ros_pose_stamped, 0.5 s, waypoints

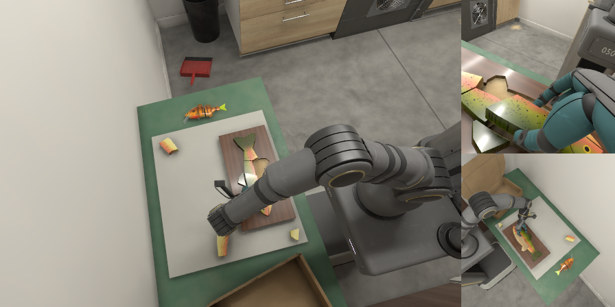R 385 -128 65, -1 -49 -87, -100 0 1, 20, tips 14 16 104, 13 61 105, 5 38 53. Base. Camera 455 74 838, -3 -39 -92, -97 24 -7
pose: {position: {x: 0.3849, y: -0.1278, z: 0.0654}, orientation: {x: 0.684, y: -0.684, z: 0.173, w: 0.182}}
gripper: {position: 0.0204}
thumb: {thumb_x: 0.0140, thumb_y: 0.0163, thumb_z: 0.1044}
index: {index_x: 0.0134, index_y: 0.0610, index_z: 0.1051}
middle: {middle_x: 0.0053, middle_y: 0.0376, middle_z: 0.0530}
base: {forward: 0.0000, left: 0.0000, turn_left: 0.000}

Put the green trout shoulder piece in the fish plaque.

pose: {position: {x: 0.3860, y: -0.1260, z: 0.0594}, orientation: {x: 0.696, y: -0.677, z: 0.165, w: 0.173}}
gripper: {position: 0.0049}
thumb: {thumb_x: 0.0145, thumb_y: 0.0294, thumb_z: 0.1016}
index: {index_x: 0.0147, index_y: 0.0474, index_z: 0.1021}
middle: {middle_x: 0.0053, middle_y: 0.0371, middle_z: 0.0536}
base: {forward: 0.0002, left: 0.0001, turn_left: 0.000}
